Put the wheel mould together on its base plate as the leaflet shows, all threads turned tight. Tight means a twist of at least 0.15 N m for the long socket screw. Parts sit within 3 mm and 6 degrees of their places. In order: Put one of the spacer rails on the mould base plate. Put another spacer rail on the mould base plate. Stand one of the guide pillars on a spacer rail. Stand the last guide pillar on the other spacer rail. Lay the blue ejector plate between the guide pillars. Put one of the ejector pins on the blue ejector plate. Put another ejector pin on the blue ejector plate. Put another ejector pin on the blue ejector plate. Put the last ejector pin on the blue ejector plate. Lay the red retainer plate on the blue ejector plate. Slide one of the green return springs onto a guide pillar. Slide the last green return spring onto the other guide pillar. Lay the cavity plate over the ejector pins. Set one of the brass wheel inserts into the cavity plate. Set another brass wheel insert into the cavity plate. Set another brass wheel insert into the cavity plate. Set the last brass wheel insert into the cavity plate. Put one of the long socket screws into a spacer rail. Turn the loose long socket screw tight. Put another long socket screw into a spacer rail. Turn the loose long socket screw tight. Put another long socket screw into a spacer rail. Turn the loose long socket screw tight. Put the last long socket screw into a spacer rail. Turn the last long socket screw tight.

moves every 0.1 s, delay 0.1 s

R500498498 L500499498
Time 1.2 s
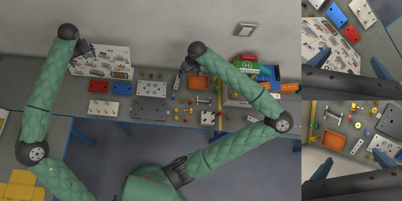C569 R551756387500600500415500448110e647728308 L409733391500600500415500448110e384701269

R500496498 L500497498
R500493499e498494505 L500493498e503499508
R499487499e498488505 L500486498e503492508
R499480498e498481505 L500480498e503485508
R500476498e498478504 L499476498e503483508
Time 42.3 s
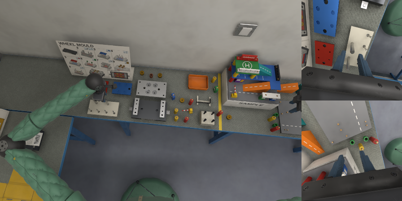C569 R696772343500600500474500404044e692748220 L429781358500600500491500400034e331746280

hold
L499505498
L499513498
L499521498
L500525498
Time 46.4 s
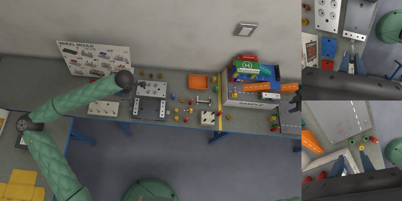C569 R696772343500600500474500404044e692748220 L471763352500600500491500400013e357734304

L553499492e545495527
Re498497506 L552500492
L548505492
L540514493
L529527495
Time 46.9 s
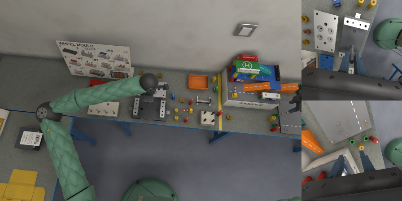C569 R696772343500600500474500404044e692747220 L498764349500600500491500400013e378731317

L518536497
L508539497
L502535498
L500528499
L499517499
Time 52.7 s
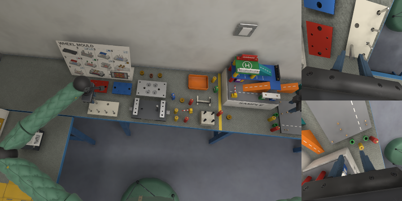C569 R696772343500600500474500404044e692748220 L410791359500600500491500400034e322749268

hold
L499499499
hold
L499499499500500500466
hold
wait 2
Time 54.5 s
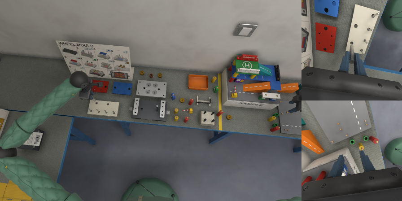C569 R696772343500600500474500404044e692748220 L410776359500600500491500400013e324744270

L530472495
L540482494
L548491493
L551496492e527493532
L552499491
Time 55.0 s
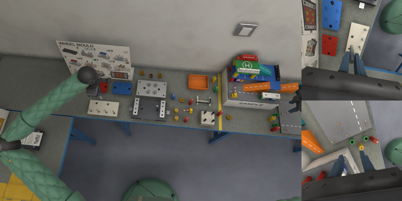C569 R696772343500600500474500404044e692748220 L427763357500600500491500400013e332738280

L552499492
L552499492
L553498492
L553498491e537494532
L552499492e537494530
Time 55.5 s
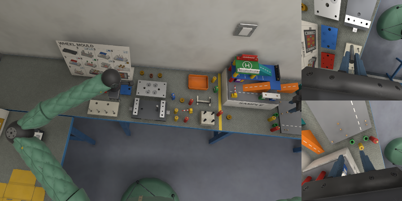C569 R696772343500600500474500404044e692748220 L455763354500600500491500400013e346735296

L550499492e539494529
L547501492
L536508494
L525519496
L512532497
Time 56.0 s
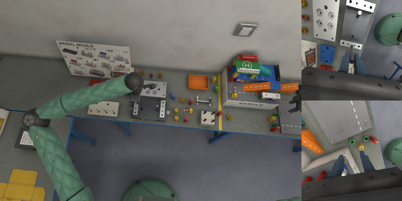C569 R696772343500600500474500404044e692748220 L480764350499600500491500400013e363732308

L504540498
L499539499
L499532499
L499522499
L500514498
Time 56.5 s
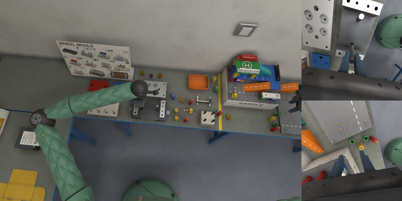C569 R696772343500600500474500404044e692748220 L484783350500600500491500400013e365742310

hold
L499500499
hold
hold
L499502499
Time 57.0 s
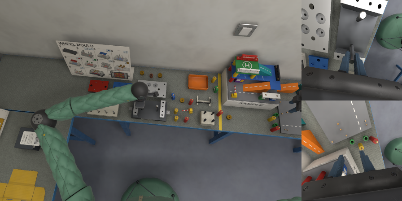C569 R696772343500600500474500404044e692748220 L484787350500600500491500400013e364744310

L499506500
L499509500
L499509499e503503502
Re499498506 L499509499e503504501
L499506499
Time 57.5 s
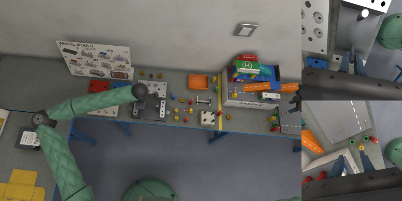C569 R696772343500600500474500404044e692748220 L484792350500600500491500400013e364746310

L499502499
hold
hold
hold
L499501499500500500540
L499501499500500500540
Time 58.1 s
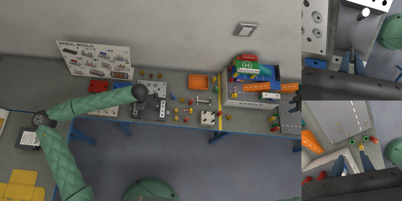C569 R696772343500600500474500404044e692747220 L484793350500600500491500400013e364746310

L499501499500500500540
L499501499500500500540
L499498499500500500540
L500498499500500500540
L500498499501500500527
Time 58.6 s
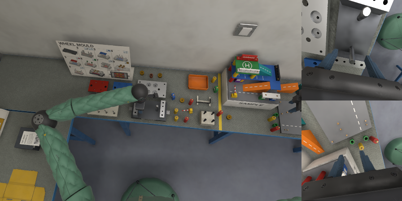C569 R696772343500600500474500404044e692747220 L484793350500600500491500400086e364747310

hold
hold
hold
L499495499
L499489499
L498481500
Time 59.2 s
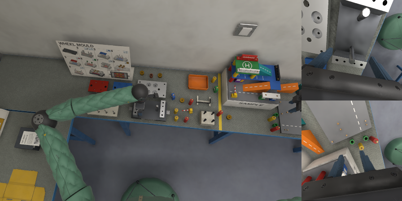C569 R696772343500600500474500404044e692747220 L484792350500600500491500400102e364746310

L497475501
L493474505
L487480512
L479489520
L471495529
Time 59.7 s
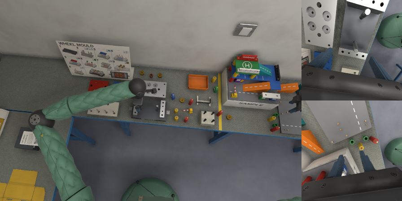C569 R696772343500600500474500404044e692747220 L480782354500600500491500400102e363742309

L466498533
L465499535
L465499536500500500500e494502496
L464499536e496499497
L466503534
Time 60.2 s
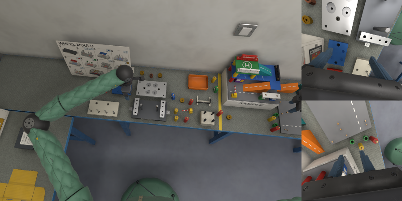C569 R696772343500600500474500404044e692747220 L461781374500600500491500400102e356742305

L469510531
L475521525
L482530517
L489533510
L495531504
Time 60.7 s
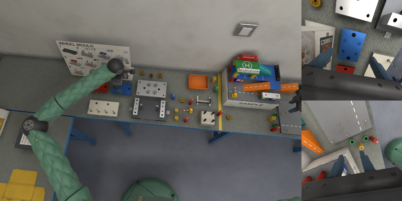C569 R696772343500600500474500404044e692747220 L450792385500600500491500400102e354746303

L498524500
L499516498
L499509498
hold
hold
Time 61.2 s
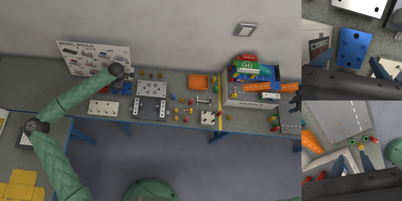C569 R696772343500600500474500404044e692747220 L450802386500600500491500400102e354752303

hold
L500502499
L500507499
L500512498
L500513498
L499511498
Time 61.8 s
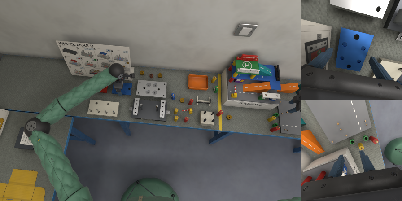C569 R696772343500600500474500404044e692747220 L450805386500600500491500400102e354753303

L499506499
L499502499
hold
hold
hold
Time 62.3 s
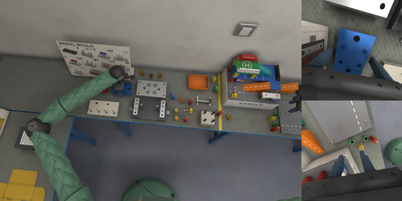C569 R696772343500600500474500404044e692747220 L450808385500600500491500400102e354755303

L499498499500500500460
L499498499500500500460
L500499499500500500460
L500499499500500500460
L499499499500500500490
L499499499500500500490
L499495499500500500490
L499488499
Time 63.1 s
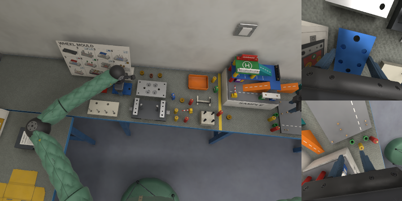C569 R696772343500600500474500404044e692747220 L450808385500600500491500400084e354755303

L499476500
L499463499e505484505
Re498498507 L501453498e506479505
L503448496e507479505
Re499502508 L509456491e509484506
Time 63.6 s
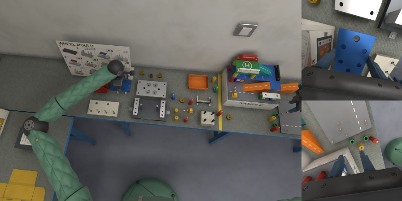C569 R696772343500600500474500404044e692747219 L450792385500600500491500400084e354748303

L517464485e512486508
L526477478e513492509
L534485471e514495510
L538494467e517498512
L542497464e520501514
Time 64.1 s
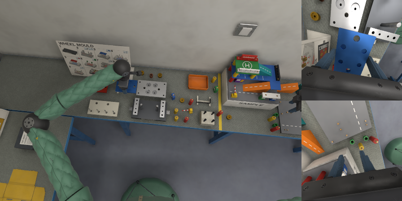C569 R696772343500600500474500404044e692747220 L463779375500600500491500400084e357741305

L543498464e522501515
L542498465e525500516
L540498466e524499515
L538498467
L534499470
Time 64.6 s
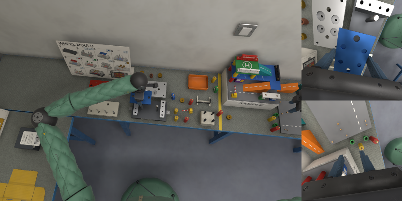C569 R696772343500600500474500404044e692747220 L485779358500600500491500400084e367740312

L527502476
L517505484
L507508492
L502506497
L500502499
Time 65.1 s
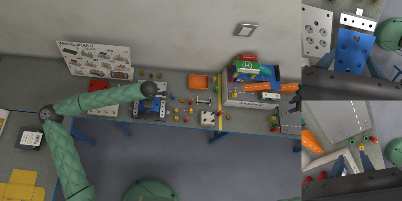C569 R696772343500600500474500404044e692747220 L496783349500600500491500400084e374741316

hold
hold
hold
L499501498
L499503498
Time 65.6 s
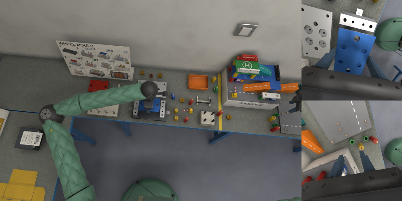C569 R696772343500600500474500404044e692747220 L496783349500600500491500400084e374741316

L499505499
L499505499
L499505499
L499503499
L499501499
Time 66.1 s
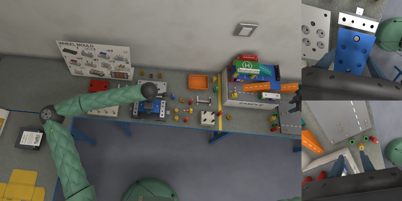C569 R696772343500600500474500404044e692747220 L496787349500600500491500400084e374743316

hold
hold
hold
L499501499
L499506499
L499510499
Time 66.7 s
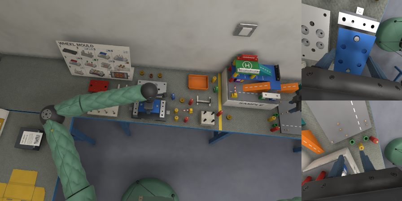C569 R696772343500600500474500404044e692747220 L496788349500600500491500400084e374744316

L500513499
L500522499
L499530499
L499530499e502515502
L499524499
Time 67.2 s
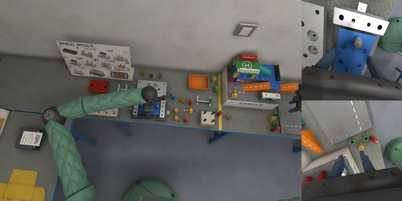C569 R696772343500600500474500404044e692747220 L496800349500600500491500400084e374749316

L499515499
L499509498
L499503499
hold
hold
L499500499500500499518
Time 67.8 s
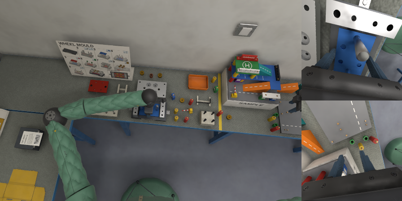C569 R696772343500600500474500404044e692747220 L496807349500600500491500400084e374753316

hold
hold
hold
hold
hold
L500495499
